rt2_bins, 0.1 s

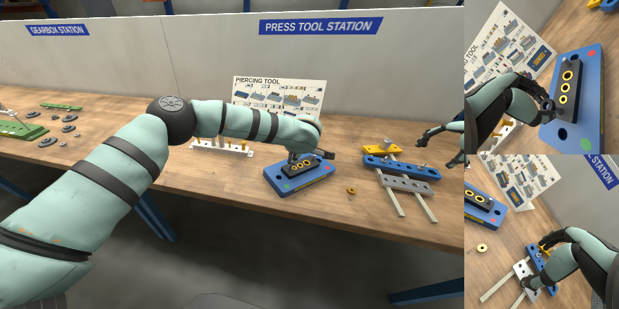R 562 -403 221, 0 1 -100, 97 26 0, 64, tips 13 1 104, 20 78 105, 6 78 105. L 580 -76 110, 0 0 -100, -100 5 0, 22, tips 13 -22 104, 20 -56 106, 5 -56 105. Base. Camera 143 18 517, 70 20 -68, 24 -97 -3

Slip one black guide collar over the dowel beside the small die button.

0 128 128 128 128 128 128 51 128 128 128 128 128 128 128 128 128 128 128 128 128 128 128 233 128 128 128 128 128 128 128 128 128 128 128 128
